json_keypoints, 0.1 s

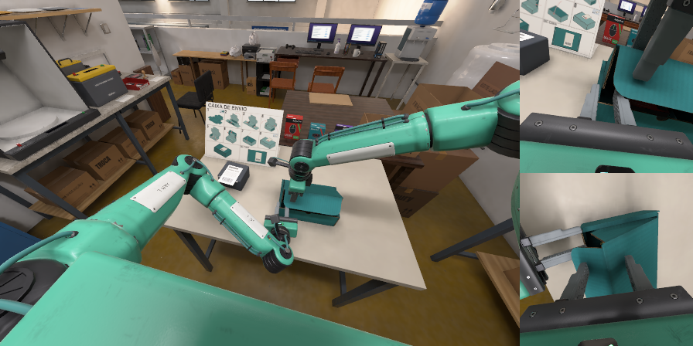R 550 -11 154, 15 1 -99, 99 3 15, 55. L 512 21 100, 98 6 -20, 8 -99 6, 22. Base. Camera 133 19 679, 67 16 -73, 24 -97 0
{"right": {"points": [531.2, -12.2, 273.0, 512.3, -12.5, 148.6, 586.8, -10.2, 160.2]}, "left": {"points": [395.0, 13.9, 124.2, 513.9, 0.6, 100.9, 510.6, 42.4, 98.2]}, "base": [0.0, 0.0, 0.000]}

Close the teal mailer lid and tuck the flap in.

{"right": {"points": [532.0, -12.6, 270.5, 514.2, -12.8, 146.0, 588.3, -10.6, 158.1]}, "left": {"points": [384.8, 38.5, 142.5, 500.1, 22.7, 106.7, 497.7, 64.6, 105.1]}}
